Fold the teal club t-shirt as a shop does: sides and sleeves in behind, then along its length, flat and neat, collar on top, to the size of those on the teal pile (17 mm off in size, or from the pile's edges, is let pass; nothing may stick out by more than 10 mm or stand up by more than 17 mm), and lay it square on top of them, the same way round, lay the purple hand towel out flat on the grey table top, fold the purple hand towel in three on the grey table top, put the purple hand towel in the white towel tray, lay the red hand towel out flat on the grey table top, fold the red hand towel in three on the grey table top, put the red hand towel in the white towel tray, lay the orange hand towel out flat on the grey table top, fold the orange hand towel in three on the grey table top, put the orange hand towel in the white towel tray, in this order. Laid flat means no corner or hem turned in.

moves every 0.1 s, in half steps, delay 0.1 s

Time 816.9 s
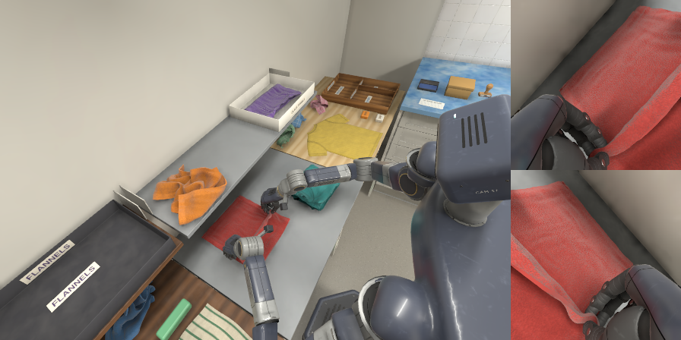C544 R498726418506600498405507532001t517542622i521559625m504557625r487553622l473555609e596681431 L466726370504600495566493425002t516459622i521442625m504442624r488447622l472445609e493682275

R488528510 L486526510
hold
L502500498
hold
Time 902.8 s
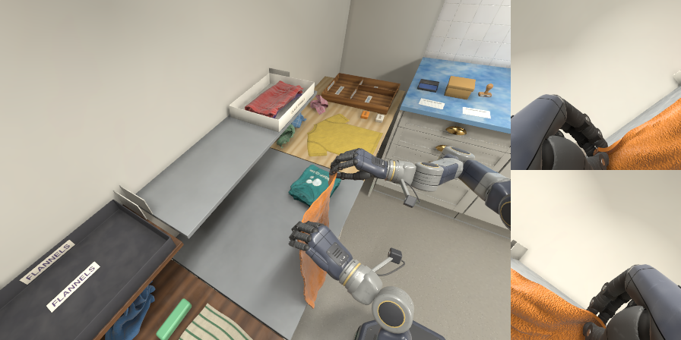C544 R547637388423559526444419518001t516541623i521558625m504556624r487552622l472554609e661660412 L514637339447559560539581456000t516458623i521444625m504444625r487449622l472447609e542674233

R448518534 L448518534e494500516
R448522534 L448522534e494498516
R450522534 L450522534
R452526532498500498500 L452526532498500500500
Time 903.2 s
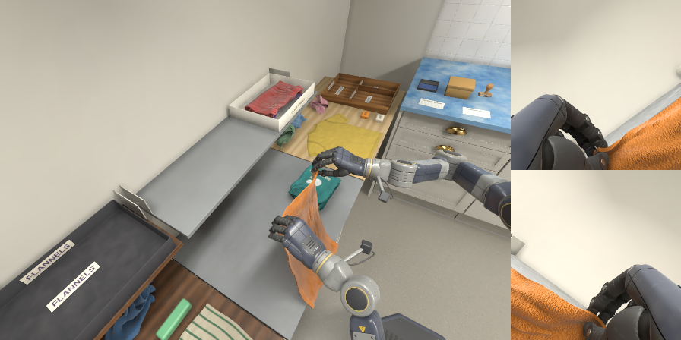C544 R535642396423559526444419518001t516541623i521558625m504556624r487552622l472554609e655662411 L502642347447559560539581456000t516458623i521444625m504444625r487449622l472447609e540674237

R454530532498500496500e474496500 L452530530496500498500
R456534530498500496500 L454536530496500496500
R456538530498500496500 L456540530496500496500
R456542530498500494500 L456542530496500496500
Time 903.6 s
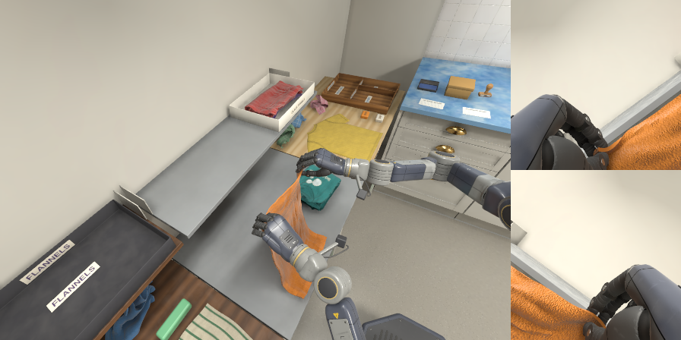C544 R523652404426563525441422520001t516541623i521558625m504556624r487552622l472554609e649663410 L490652355449563558542578453000t516459623i521444625m504444625r487449622l472447609e539674241

R458542528498500494500 L458542528496500496500e494494522
R460542526498500494500 L460540526e494492522
R462542526498500494500 L460540526496500498500e494494526
R462542526 L462542524496500496500e492494528
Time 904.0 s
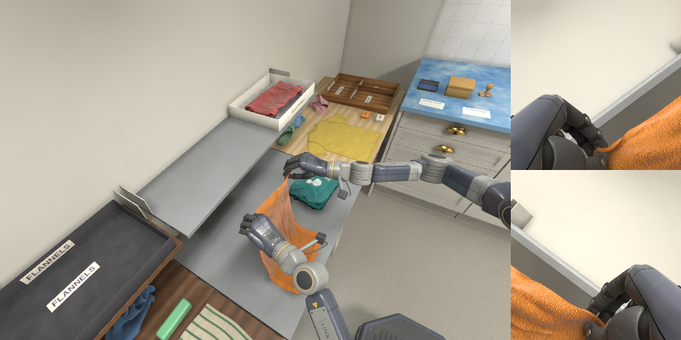C544 R514660410429566524437425521001t516541623i521558625m504556624r487552622l472554609e643663409 L482660361450566556543575451000t516459623i521444625m504444625r487449622l472447609e537672246

R462540524500500496500 L464542524496500496500
R464542524498500494500 L464542524496500496500
R470538522498500494500 L468538522496500496500
R484524512 L482524512
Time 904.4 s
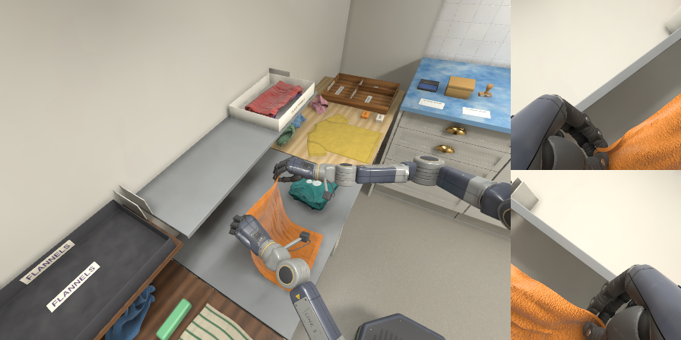C544 R506670415432569523434428522001t516541623i521558625m504556624r487552622l472554609e637663407 L474670366453569554546572448000t516459623i521444625m504444625r487449622l472447609e536670252

R496506502
hold
hold
hold
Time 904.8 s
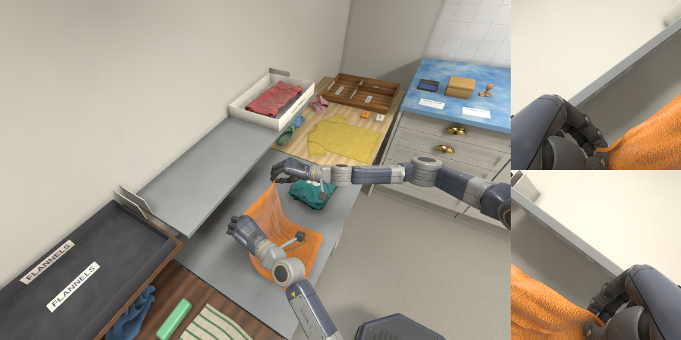C544 R505671416432569523434428522001t516541623i521558625m504556624r487552622l472554609e636663407 L473671366453569554546572448000t516459623i521444625m504444625r487449622l472447609e536671252

hold
hold
hold
hold
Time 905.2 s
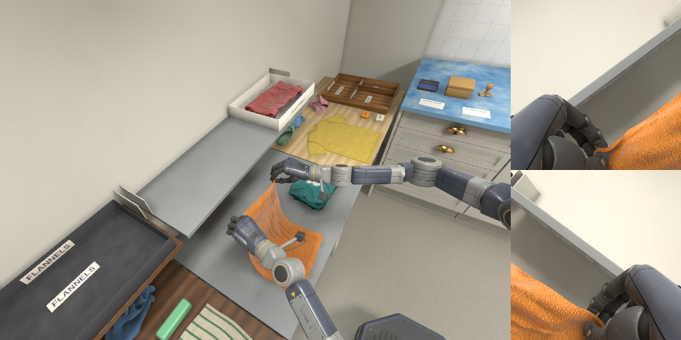C544 R505671416432569523434428522001t516541623i521558625m504556624r487552622l472554609e636663407 L473671367453569554546572448000t516459623i521444625m504444625r487449622l472447609e536671253

L504498498
R506498496 L504498496 B501500500
L506498496 B502500500
R508498496 L508500496 B504500500
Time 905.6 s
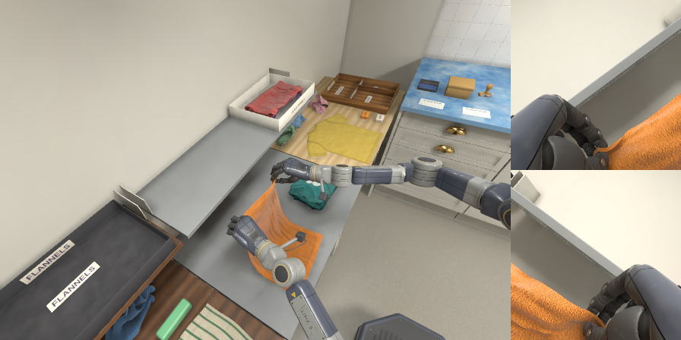C544 R506671415432569523434428521001t516541623i521558625m504556624r487552622l472554609e636664407 L473671366453569554546572448000t516459623i521444625m504444625r487449622l472447609e536671252

R510500494 L510500494 B505500500
R510500494 L510498492 B505500500
R512498492e506498502 L512498492 B506500500
R516496490e508500502 L516498490 B507500500
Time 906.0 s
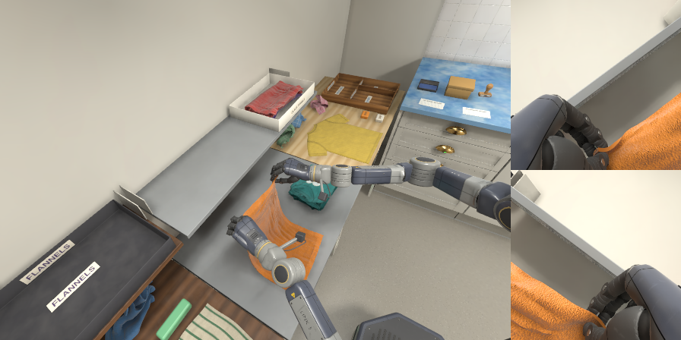C544 R506671416432569523434428522001t516541623i521558625m504556624r487552622l472554609e636664408 L473671366453569554546572448000t516459623i521444625m504444625r487449622l472447609e535672252

R516496488e508502502 L516498488 B509500500
R516500490e508506500 L516500488 B509500500
R518500488e510506500 L518500488 B510500500
R520500486e512506500 L520498488 B511500500
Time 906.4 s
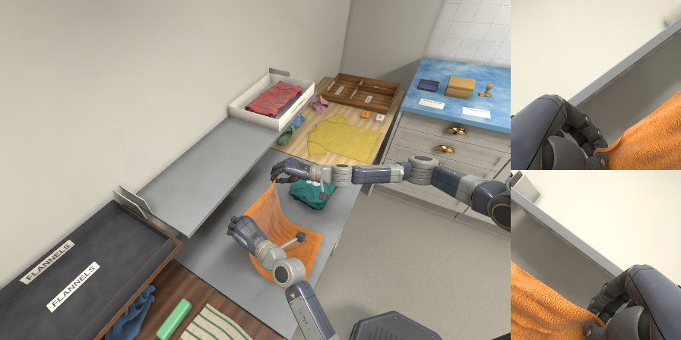C544 R506671416432569523434428522001t516541623i521558625m504556624r487552622l472554609e635666411 L473671366453569554546572448000t516459623i521444625m504444625r487449622l472447609e533674252

R522498484e512506500 L522498486 B512500500
R522498486e514506500 L522498486 B512500500
R524498484e514508500 L524498484 B513500500
R526498484e516508500 L524498482 B514499500
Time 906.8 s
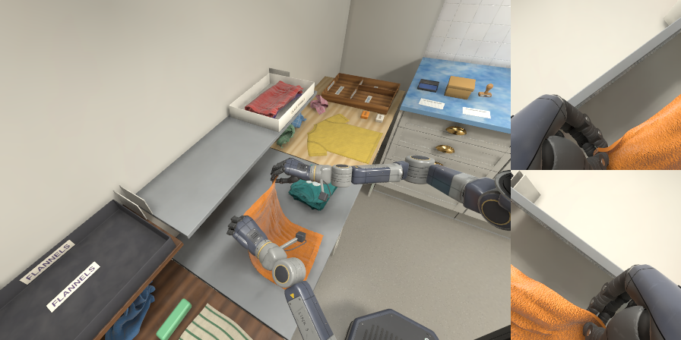C544 R506671416432569523434428522001t516541623i521558625m504556624r487552622l472554609e635668414 L473671366452569554546572448000t516459623i521444625m504444625r487449622l472447609e530677252

R524500482e514506500 L526500482 B514499500
R526500484 L526500484 B514500500
R528498482 L528498484 B515500500
R528498480 L528498480 B516500500
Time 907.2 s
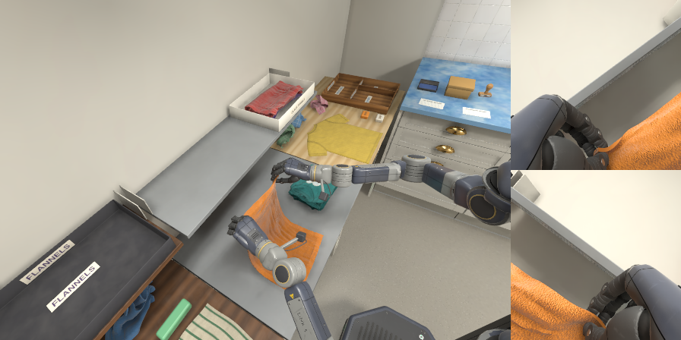C544 R506671416431569523434428522001t516541623i521558625m504556624r487552622l472554609e634670417 L473671367452569554546572448000t516459623i521444625m504444625r487449622l472447609e528680252

R528500480 L528500480 B516500500
R528498480 L528500480e510508484 B516500500
R528498480 L528498480e510506484 B517500500
R530498480 L530498480e512510486 B517500500
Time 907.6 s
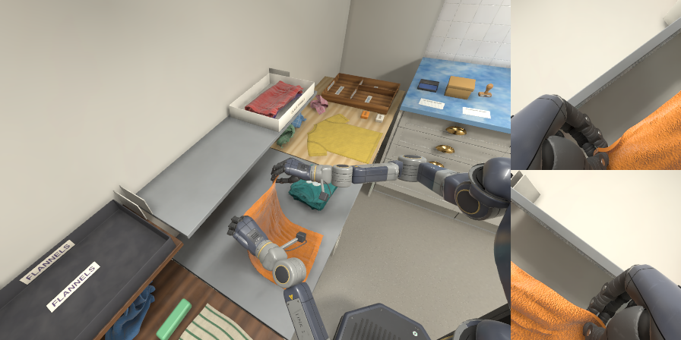C544 R506671416431569523434428522001t516541623i521558625m504556624r487552622l472554609e632672420 L473671366452569554546572448000t516459623i521444625m504444625r487449622l472447609e525683252

R530500480 L530500480e514510486 B517500500
R530500480 L530500480 B517500500
R530498480 L530498480 B517500500
R530498480 L528498480 B517500500
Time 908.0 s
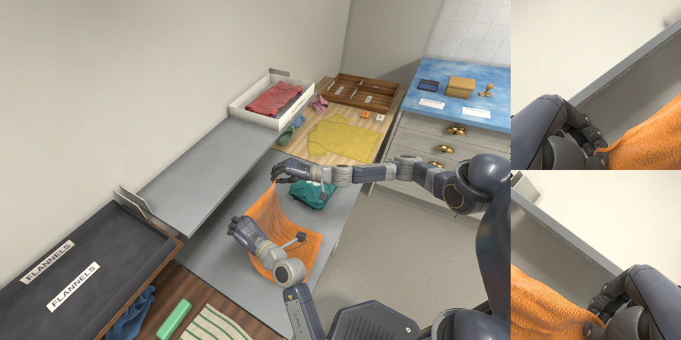C544 R506671416432569523434428522001t516541623i521558625m504556624r487552622l472554609e631675423 L473671366452569554546572448000t516459623i521444625m504444625r487449622l472447609e522686253

R528498480 L530500480 B517500500
R528498480e516504496 L530500482 B516500500
R528500482e518504498 L528498482 B516500500
R528500480e516506496 L528498480 B516500500
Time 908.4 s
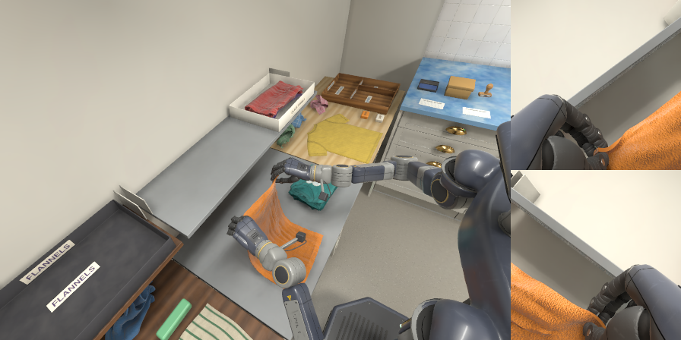C544 R506671415432569523434428522001t516541623i521558625m504556624r487552622l472554609e629677426 L473671366453569554546572448000t516459623i521444625m504444625r487449622l472447609e520689254

R528498482e516508492 L526498480 B516500500
R526498482e516506492 L526498482 B515500500
R526498482e516506494 L526500484 B514500500
R526498482e514506494 L524500484 B514500500
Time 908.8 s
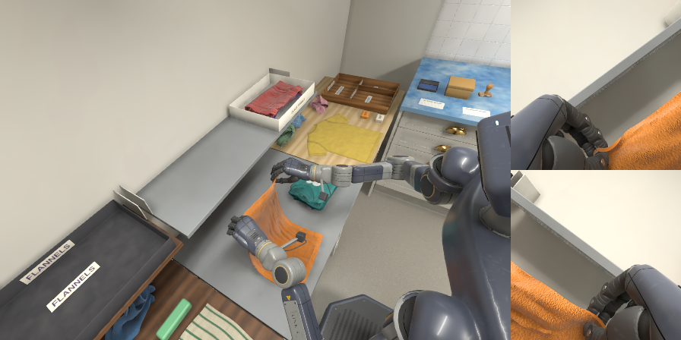C544 R506671416432569523434428522001t516541623i521558625m504556624r487552622l472554609e628679428 L473671366452569554546572448000t516459623i521444625m504444625r487449622l472447609e519691255

R524500484e514506494 L526498484 B513500500
R522500486e512504492 L522498484 B512500500
R520498486e512504494 L520500486 B512500500
R520498486e510504494 L520498486 B512500500
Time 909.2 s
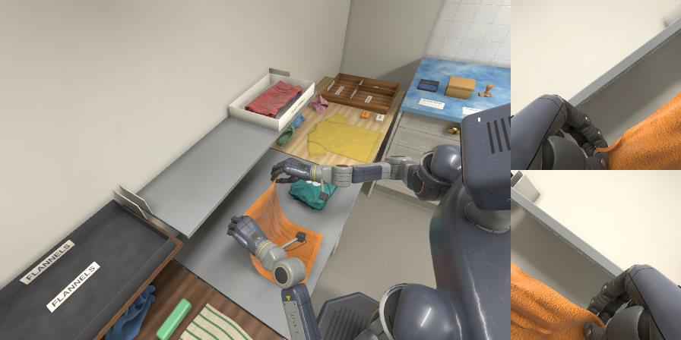C544 R506671415432569523434428522001t516541623i521558625m504556624r487552622l472554609e626680429 L473671366452569554546572448000t516459623i521444625m504444625r487449622l472447609e518693256

R518500488e510504494 L518500486 B511500500
R518500488e510504494 L518500488 B509500500
R518498488e508504494 L516500490 B508500500
R516498490e508502496 L516498490 B508500500
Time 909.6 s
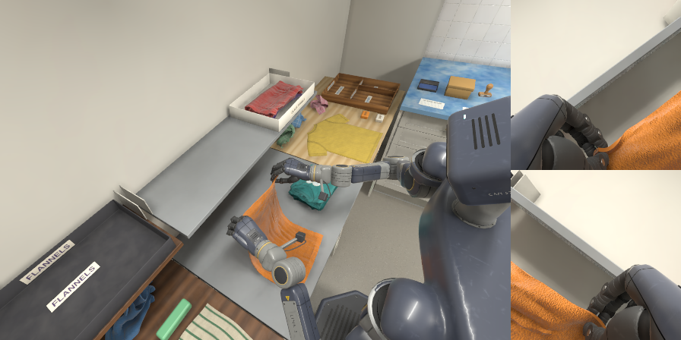C544 R506671416432569523434428522001t516541623i521558625m504556624r487552622l472554609e625682430 L473671366453569554546572448000t516459623i521444625m504444625r487449622l472447609e518695257

R512498490e506500496 L514498490 B507500500
R510500494e504502494 L510498492 B506500500
R510500494e504502496 L508498494 B505500500
R508498494e502500500 L508500494 B504499500
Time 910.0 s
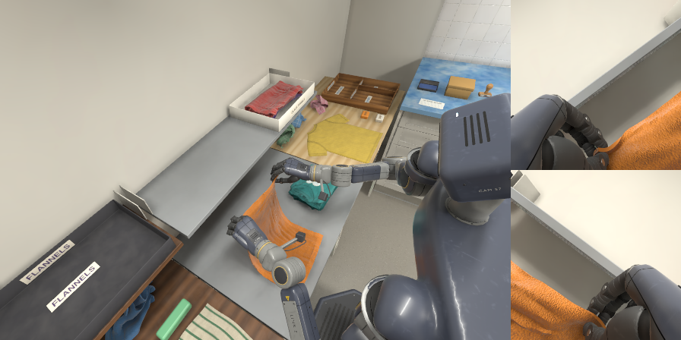C544 R506671416432569523434428522001t516541623i521558625m504556624r487552622l472554609e625682431 L473671366453569554546572448000t516459623i521444625m504444625r487449622l472447609e518695258

R506498494 L508500496
B501500500
R504498498
L502498496
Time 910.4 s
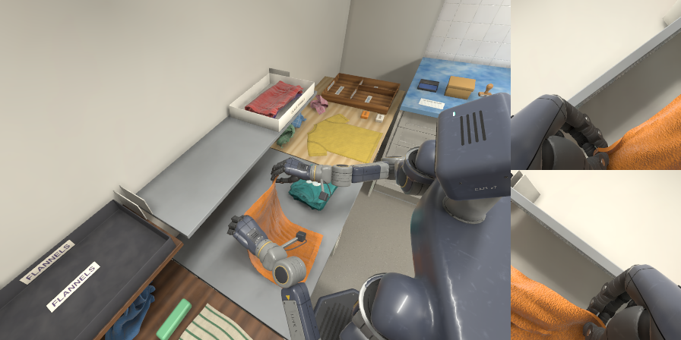C544 R506671416432569523434428522001t516541623i521558625m504556624r487552622l472554609e625682431 L473671367453569554546572448000t516459623i521444625m504444625r487449622l472447609e518695258

hold
hold
hold
hold
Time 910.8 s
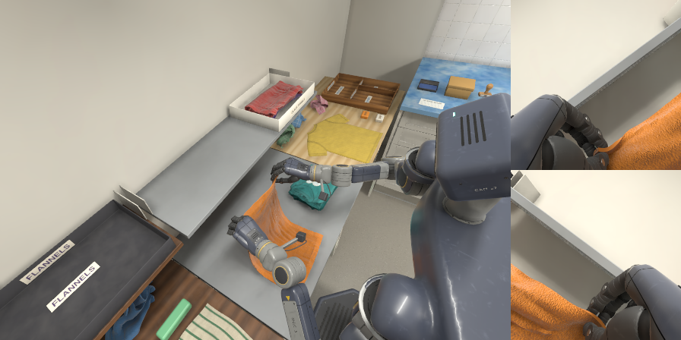C544 R506671416432569523434428522001t516541623i521558625m504556624r487552622l472554609e625682431 L473671366453569554546572448000t516459623i521444625m504444625r487449622l472447609e518695258

hold
R486514510500500498500 L486514508498500498500
R470530520498500494500 L468530518496500496500
R464538524496500492500 L462538524494500496500
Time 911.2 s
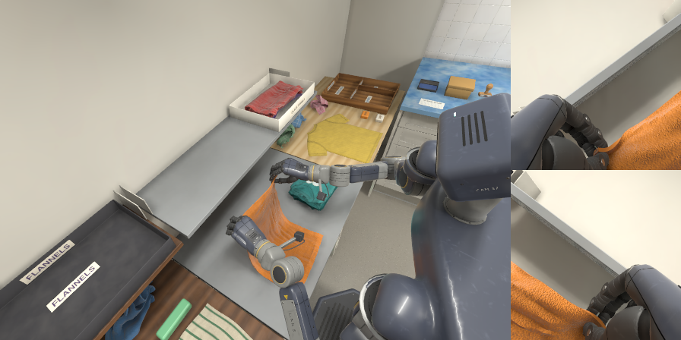C544 R502674418433571522432430522001t516541623i521558625m504556624r487552622l472554609e623682432 L470674368454571553547571447000t516459623i521444625m504444625r487449622l472447609e516695259

R464538526498500494500 L462538522494500496500
R466538526498500494500 L464538522494500496500
R468536524498500494500e474492510 L464536522496500496500
R466538524498500494500e472492510 L464538522496500496500
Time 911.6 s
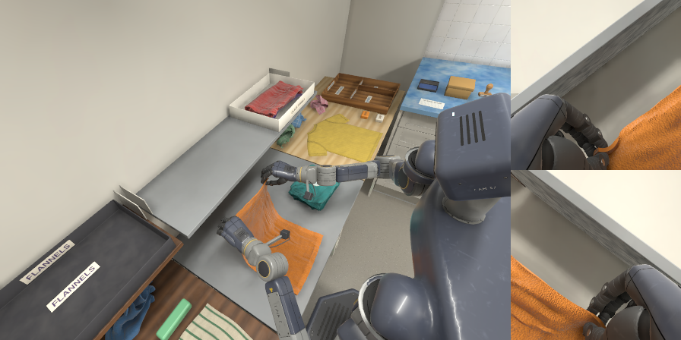C544 R494683424437575521429434523001t516541623i521557625m504556624r487552622l472554609e618681433 L461683374456575550549566444000t516459623i521444625m504444625r487449622l472447609e511693262

R464540524498500494500e470494508 L462540522494498496500
R464540524498500494500 L464540524494498496500
R464542524498500492500 L464540524494500494500
R464542526498500490500 L462542524494500494500
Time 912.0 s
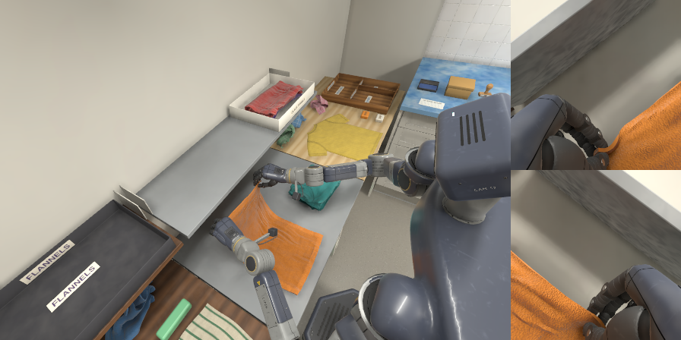C544 R486693429441579519425438525001t516541623i521557625m504556624r487552622l472554609e611680435 L453693379459579546552562441000t516459623i521444625m504444625r487449622l472447609e506691267

R462542526496502490500 L462544524492500494500e464478524
R460544526496502490500 L460544526492500492500e460472526
R460546526496500490500 L460546526490500492500
R460546528496500488500 L460546526490500492500
